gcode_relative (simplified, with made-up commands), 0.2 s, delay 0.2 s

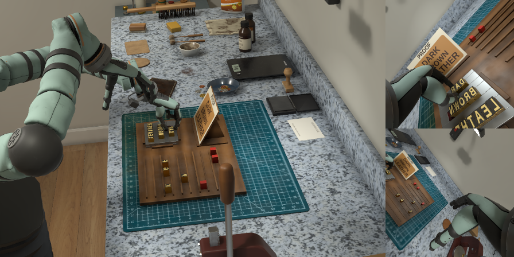R 419 -206 326, 0 0 -100, 100 0 0, 81, tips 13 -10 103, 18 89 104, 3 90 105. L 579 154 41, 2 -1 -100, -99 14 -2, 6, tips 12 -27 104, 13 -54 105, 5 -38 53. Base. Camera 260 -1457 952, 20 85 -49, 96 -27 -6

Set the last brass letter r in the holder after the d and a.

T2 G91 G1 X0.3 Y-0.3 Z2.4 A0.0 B0.0 C0.0 S9.6
T2 M100 (thumb) -0.1 1.3 -0.2
